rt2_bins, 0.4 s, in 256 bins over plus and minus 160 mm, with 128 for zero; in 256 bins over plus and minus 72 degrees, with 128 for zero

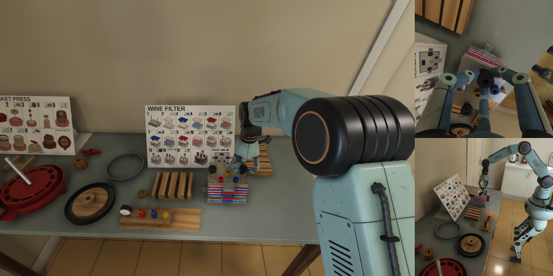R 563 84 999, 0 0 -100, -99 11 0, 25, tips 0 -18 147, 19 11 146, -18 11 146. Base. Head 1 40. Camera 55 212 1567, 77 2 -64, 3 -100 0

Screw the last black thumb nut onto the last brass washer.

0 128 128 128 128 128 100 238 128 129 127 128 128 128 128 128 128 128 128 128 128 128
